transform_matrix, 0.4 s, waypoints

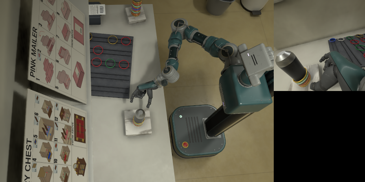R 515 -16 102, 30 70 -65, 92 -39 0, 51, tips 15 2 125, 15 92 126, 6 43 72, -10 40 63, -22 40 57. Base. Camera 687 458 1514, -11 -36 -93, -99 10 8
matrix: 0.258 0.919 0.298 0.515 0.594 -0.395 0.701 -0.016 0.762 -0.004 -0.647 0.102; gripper: 0.051; thumb: 0.015 0.002 0.125; index: 0.015 0.092 0.126; middle: 0.006 0.043 0.072; ring: -0.010 0.040 0.063; little: -0.022 0.040 0.057
base: 0.000 0.000 0.000

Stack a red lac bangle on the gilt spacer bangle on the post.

matrix: 0.500 0.696 0.516 0.544 0.468 -0.718 0.515 -0.159 0.729 -0.016 -0.685 0.103; thumb: 0.015 0.001 0.125; middle: 0.006 0.043 0.074; ring: -0.010 0.040 0.066; little: -0.022 0.039 0.059
